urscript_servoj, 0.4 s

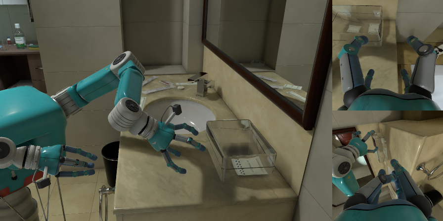R joints 79 33 -43 123 42 -65 -84, 473 71 139, 53 78 -34, -78 28 -56, 0, tips 0 21 110, 18 0 131, 0 24 131, -18 0 131. L joints 130 50 -108 84 -109 88 59, 658 280 153, 56 59 -58, 80 -20 57, 106, tips 0 59 124, 59 0 123, 0 -60 123, -60 0 123. Torso joints 202. Camera 1040 -292 583, -58 71 -40, 78 63 0
servoj([1.3868, 0.5689, -0.7459, 2.1468, 0.7360, -1.1397, -1.4610]) # right
rq_move(255) # right
set_thumb([0.000, 0.021, 0.110]) # right
set_index([0.018, 0.000, 0.131]) # right
set_middle([0.000, 0.024, 0.131]) # right
set_ring([-0.018, 0.000, 0.131]) # right
servoj([2.2625, 0.8642, -1.8874, 1.4713, -1.9020, 1.5383, 1.0228]) # left
rq_move(42) # left
set_thumb([0.000, 0.059, 0.124]) # left
set_index([0.059, 0.000, 0.123]) # left
set_middle([0.000, -0.060, 0.123]) # left
set_ring([-0.060, 0.000, 0.123]) # left
set_torso([0.202])

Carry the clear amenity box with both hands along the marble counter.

halt
